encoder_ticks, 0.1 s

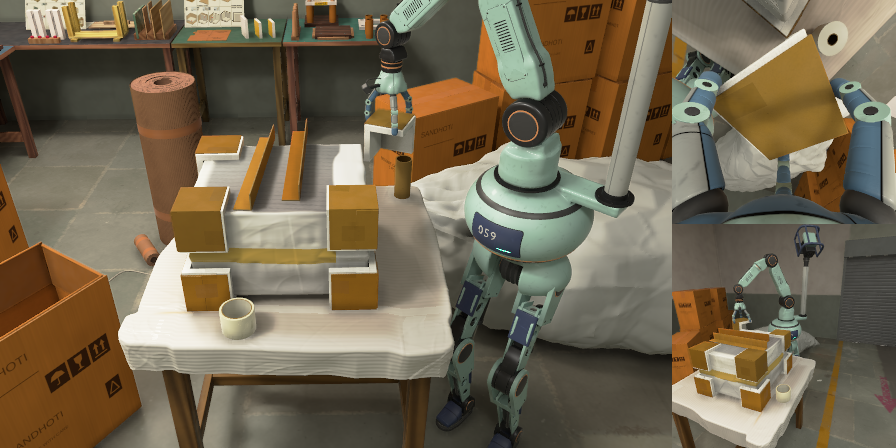R joints 87 19 115 7 46 37, 24 -430 177, 0 0 -100, -63 -78 0, 129, tips 0 -81 147, 56 30 149, -64 36 147. Torso joints 313. Base. Camera 1307 652 884, -59 -60 -54, -71 70 -1
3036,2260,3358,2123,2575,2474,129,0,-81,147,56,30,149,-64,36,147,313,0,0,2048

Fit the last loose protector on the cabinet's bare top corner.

3004,2274,3313,2120,2603,2675,114,1,-66,151,47,21,150,-51,20,149,313,0,0,2048
